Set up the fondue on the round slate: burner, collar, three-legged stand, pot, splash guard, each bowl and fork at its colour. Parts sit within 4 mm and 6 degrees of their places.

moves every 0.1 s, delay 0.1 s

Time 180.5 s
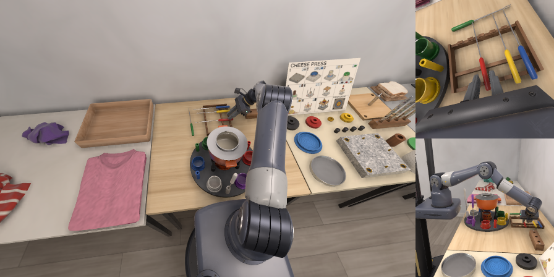C555 R531679419436577494489499599024e553591352 E493554

hold
hold
R494506498
R488513496501499501500
R487514496
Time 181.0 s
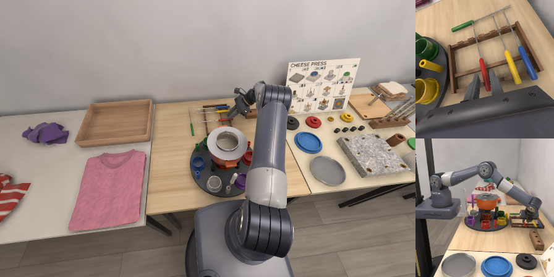C554 R529681418436576494489499599024e552592352 E493554

R489512498500500500500
R492508498
R496504499
R498501499
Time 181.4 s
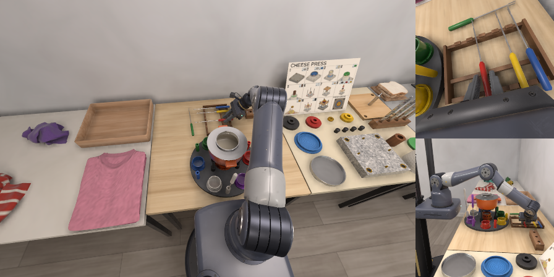C555 R525686418435576494489499599024e550594353 E493554

hold
hold
R500499499500500500476
hold
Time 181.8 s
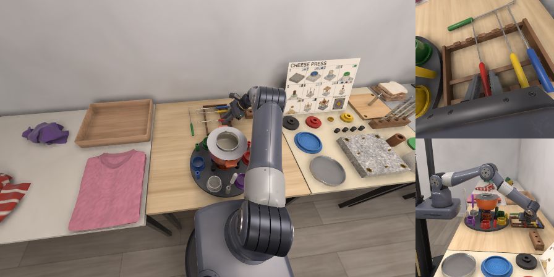C554 R525686418435576494489499599023e550594353 E493554

hold
hold
hold
hold
R502486498500501496500
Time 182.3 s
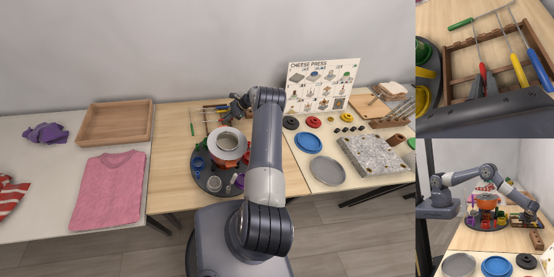C555 R525686418435576494489499599012e550594353 E493554

R504472496499503490500
R507461491498505483500
R509459486496506479500
R513455482496507475500
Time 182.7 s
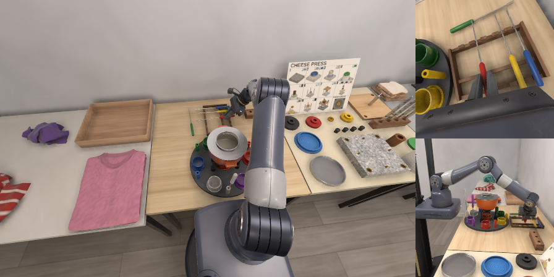C554 R528671414454588495496504600012e545575347 E493554

R515455479496508473500
R517453475496508472500
R518455472495507472500
R520456470495508471500
